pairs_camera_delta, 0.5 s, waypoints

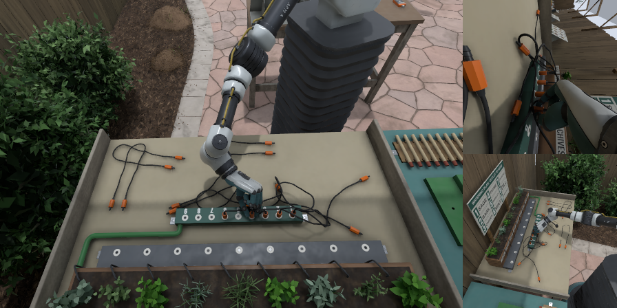R 61 181 735, 7 99 12, 97 -4 -24, 1, tips 10 37 123, 17 61 126, 6 45 64, -10 42 58, -22 41 53. Base. Camera 758, -4 -56 -83

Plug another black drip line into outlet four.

position x=-3 y=-20 z=+5 rotation rx=+0.2 ry=-0.3 rz=+0.5 grip=+21 thumb thumb_x=+6 thumb_y=-16 thumb_z=+2 index index_x=-2 index_y=+10 index_z=-1 middle middle_x=+0 middle_y=-1 middle_z=+7 ring ring_x=+0 ring_y=-1 ring_z=+7 little little_x=+1 little_y=-2 little_z=+6 | base forward=+0 left=+0 turn_left=+0.0
